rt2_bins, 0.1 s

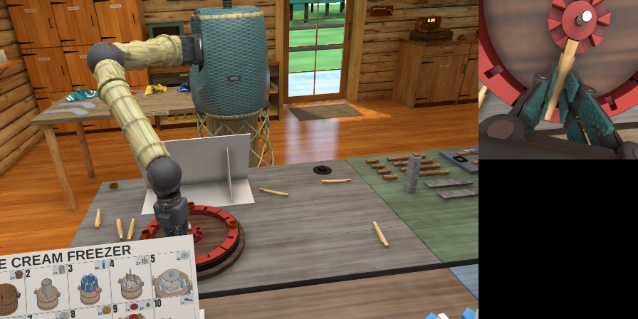R 906 -242 68, -4 2 -100, 36 93 0, 15. Base. Camera 1705 -115 696, -90 7 -43, 10 99 -5

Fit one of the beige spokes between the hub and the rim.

0 128 128 126 128 128 128 232 128 128 128
